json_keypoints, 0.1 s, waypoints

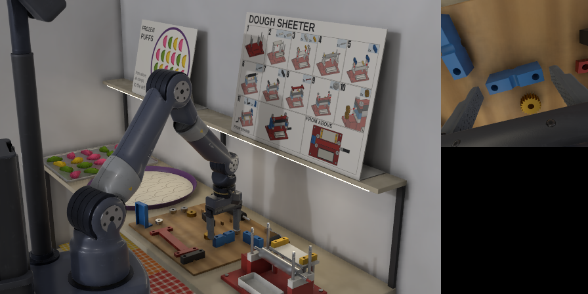R 489 187 853, -1 0 -100, -96 -26 1, 92. Base. Camera -227 -1352 1669, 40 87 -31, 91 -42 0
{"arm": {"points": [489.7, 187.0, 972.5, 542.8, 201.5, 852.1, 434.9, 172.2, 852.9]}, "base": [0.0, 0.0, 0.000]}

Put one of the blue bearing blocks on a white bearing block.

{"arm": {"points": [488.4, 187.5, 959.0, 542.6, 201.8, 839.0, 434.7, 172.4, 838.9]}, "base": [0.5, 0.6, 0.000]}
